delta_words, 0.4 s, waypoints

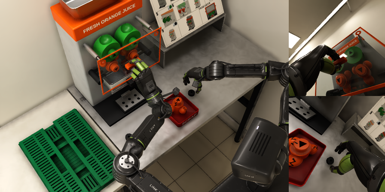R 202 1239 980, 0 100 0, -62 0 78, 55, tips 15 12 124, 24 82 125, 6 82 125, -10 40 66, -22 39 60. L -65 980 896, -64 -5 77, -3 100 5, 11, tips 14 -32 124, 23 -58 125, 6 -58 125, -10 -43 56, -22 -42 51. Base. Camera 1305, -2 80 60, 100 2 0

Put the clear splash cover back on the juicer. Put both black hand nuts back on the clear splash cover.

R right 0 close 1t500500500r500500500l500500500 L left 6 up 1 away 10 tipaway 1 ccw 1 tipright 1 close 11t503479493i499508497m499507497r500500500l501501500 B500500500
